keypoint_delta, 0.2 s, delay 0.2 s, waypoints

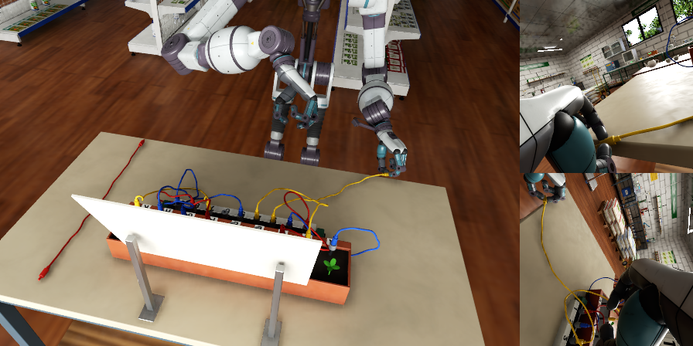R 116 610 898, -28 77 -57, 89 -1 -45, 12, tips 24 35 133, 26 81 135, 8 54 93. L 497 863 975, -1 85 -52, -43 47 77, 0, tips 25 -45 132, 27 -71 134, 9 -53 89. Base. Camera 861, 3 66 75, 100 -4 0

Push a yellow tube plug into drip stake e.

R511495502498503504506502500t500499500i500501500m500500500 L502450486463502513462506511t502489495i502512494m500500495 B500499500
